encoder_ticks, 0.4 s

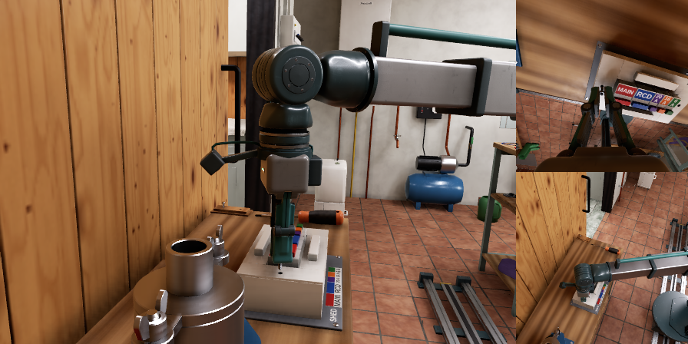R joints -32 92 152 152 0 -92 -167, 700 400 92, 0 0 -100, 32 -95 0, 8. Torso joints 602. Camera 629 918 309, 19 -96 -21, -98 -20 2
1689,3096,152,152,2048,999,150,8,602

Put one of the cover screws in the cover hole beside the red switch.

1689,3086,152,152,2048,1009,150,0,602
